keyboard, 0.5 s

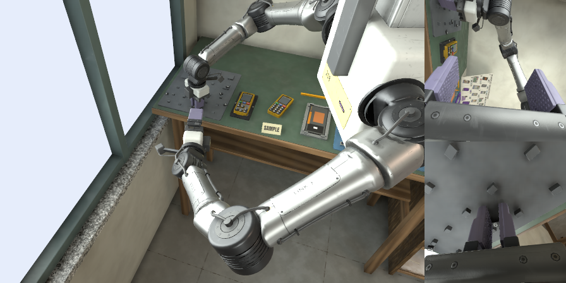R -49 907 1027, 0 100 0, 60 0 -80, 14. L -39 742 741, 9 0 100, 0 -100 0, 94. Base. Camera 1787, 1 74 67, 100 -1 0

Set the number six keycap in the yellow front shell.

R> d13 r30 s1 q2 x4
